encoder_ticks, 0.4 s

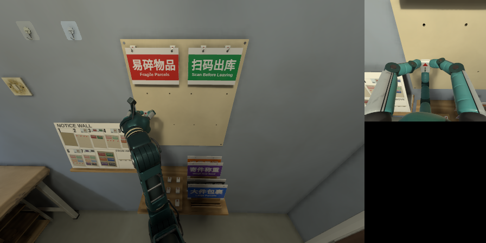R joints -112 42 125 9 -67 118, -92 561 465, 7 98 -18, 85 -15 -50, 21, tips 0 -19 152, 16 9 152, -17 10 151. Torso joints 594. Base. Head 86 33. Camera 36 89 734, 6 84 -54, 100 -7 0
778,2529,3468,2152,1290,3391,21,0,-19,152,16,9,152,-17,10,151,594,0,0,2048,3026,2424

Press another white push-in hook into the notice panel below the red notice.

785,2567,3410,2186,1420,3297,6,0,3,140,-10,-7,134,8,-5,135,594,0,0,2048,3026,2424
